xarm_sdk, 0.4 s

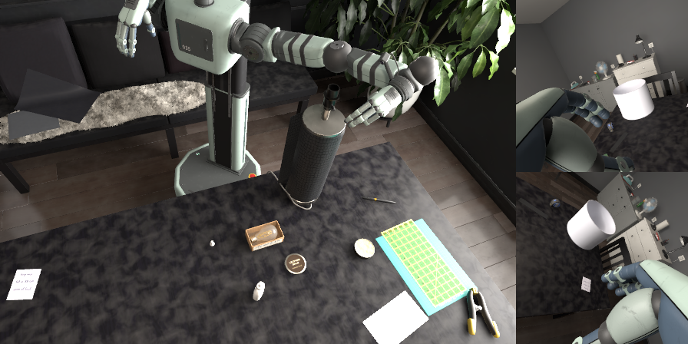R 435 46 640, 0 0 -100, 100 0 0, 81, tips 13 -10 103, 18 89 104, 3 90 105, -11 90 102. L 363 613 579, 30 -54 -79, -92 7 -39, 49, tips 13 -9 104, 20 -71 106, 5 -71 105, -9 -34 56. Camera 1054 625 1200, -56 -20 -81, -42 90 7
right.set_servo_cartesian([435.1, 46.0, 640.2, -179.9, 0.2, 90.0])
right.set_gripper_position(850)
right.move_thumb(12.5, -10.3, 103.3)
right.move_index(17.8, 89.0, 104.3)
right.move_middle(3.3, 89.6, 105.3)
right.move_ring(-10.6, 89.9, 102.2)
left.set_servo_cartesian([363.2, 613.0, 579.4, -153.3, -28.6, -107.6])
left.set_gripper_position(520)
left.move_thumb(12.9, -8.7, 104.4)
left.move_index(19.7, -70.5, 105.5)
left.move_middle(5.2, -70.7, 105.3)
left.move_ring(-8.7, -33.8, 55.7)

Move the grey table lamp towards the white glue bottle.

right.set_servo_cartesian([434.8, 44.8, 640.4, -179.9, 0.2, 90.0])
left.set_servo_cartesian([327.7, 635.8, 551.0, -137.0, -39.0, -119.8])
left.set_gripper_position(521)
left.move_thumb(12.9, -8.5, 104.5)
left.move_index(19.6, -70.2, 105.5)
left.move_middle(5.2, -70.9, 105.3)
left.move_ring(-8.7, -33.2, 55.7)
